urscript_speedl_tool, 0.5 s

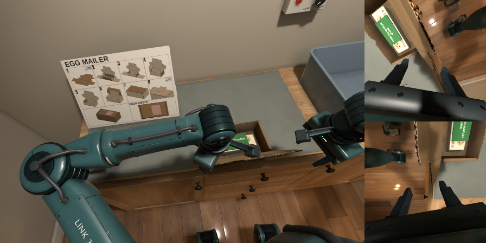R 312 509 203, 0 100 5, -34 -5 94, 60. L 41 507 193, 1 100 8, -54 7 -84, 72. Base. Camera 718, -7 85 53, 100 8 0

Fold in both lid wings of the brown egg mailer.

speedl(in_tool([0.000, -0.001, 0.001, 0.00, 0.01, 0.00]), a=5) # right
rq_move(123) # right
speedl(in_tool([-0.015, 0.058, -0.003, -0.01, -0.03, -0.87]), a=5) # left
rq_move(89) # left
set_base([0.000, 0.000, 0.000])
